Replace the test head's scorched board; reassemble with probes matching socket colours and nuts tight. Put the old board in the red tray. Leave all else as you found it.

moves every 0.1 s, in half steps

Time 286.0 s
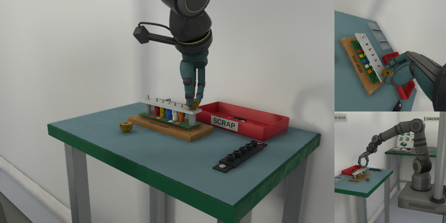C516 R514532390499600499542501591019t512524604i520555606m505555605e455458312

R500500500500590500500
R500500500499588498500
R500500500499590498500t502512497i499490497m500492497
R500500500499600498500
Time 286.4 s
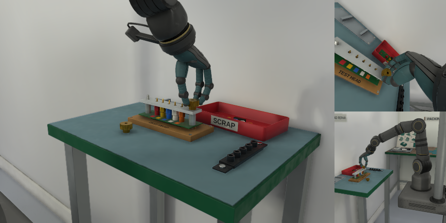C516 R514532390499600500582501558018t513524604i520555606m505555605e451458313

R502500499499614498500
R503498501498624496500
R503498501498628496500
R503498501498628496500
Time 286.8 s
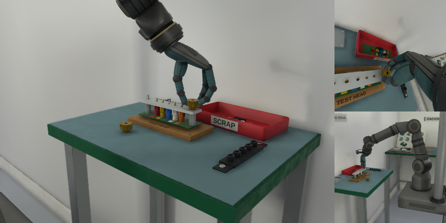C516 R514532390499600501600501493019t513524604i521554606m505555605e461460319

R502500499497628499500e582554584
R502500499497626499500t503514496
R502500499497616499500
R502500499497580499500
